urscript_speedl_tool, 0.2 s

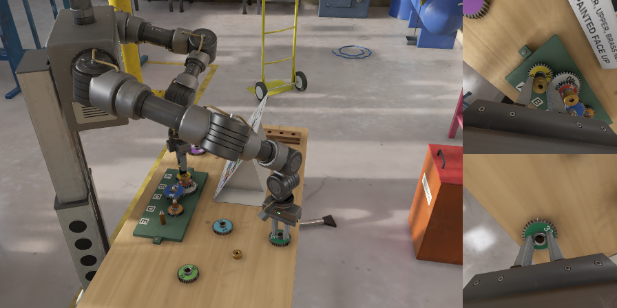R 131 962 957, 0 100 0, -85 0 53, 27. L -205 910 1266, 0 100 0, 45 0 -90, 28. Base. Camera 988, -1 56 83, 100 2 0

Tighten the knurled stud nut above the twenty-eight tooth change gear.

speedl(in_tool([0.000, 0.000, 0.000, 0.00, 0.00, 0.00]), a=5) # right
rq_move(254) # right
speedl(in_tool([0.000, 0.000, 0.000, 0.00, 0.00, 2.10]), a=5) # left
rq_move(254) # left
set_base([0.000, 0.000, 0.00])
